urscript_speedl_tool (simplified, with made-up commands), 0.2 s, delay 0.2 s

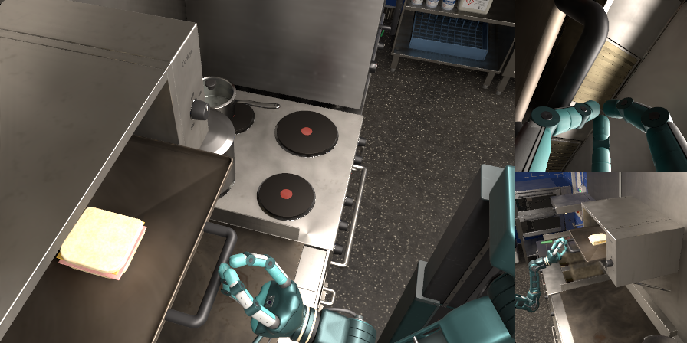R -37 652 345, -61 -77 19, 74 -64 -22, 6, tips 0 -11 152, 10 6 152, -10 6 152. Camera 2187, 0 77 64, 100 0 0

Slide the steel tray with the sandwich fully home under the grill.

speedl(in_tool([-0.002, -0.083, 0.068, 0.00, 0.00, 0.00]), a=5)
rq_move(242)
set_thumb([0.000, 0.000, 0.000])
set_index([0.000, 0.000, 0.000])
set_middle([0.000, 0.000, 0.000])
